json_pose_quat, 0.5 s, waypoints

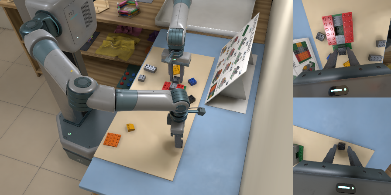R 749 -295 49, 0 0 -100, 25 -97 0, 46. L 611 16 68, 0 0 -100, -99 -12 0, 38. Camera 1011 -942 1142, -34 56 -76, 90 43 -8
{"right": {"position": [0.749, -0.295, 0.049], "rotation": [0.001, -0.992, -0.124, -0.002], "gripper": 0.046}, "left": {"position": [0.611, 0.016, 0.068], "rotation": [0.000, 0.748, -0.664, -0.003], "gripper": 0.038}}

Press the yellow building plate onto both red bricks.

{"right": {"position": [0.749, -0.295, 0.050], "rotation": [-0.002, -0.993, -0.121, 0.000]}, "left": {"position": [0.603, 0.036, 0.097], "rotation": [-0.002, 0.776, -0.631, 0.000]}}
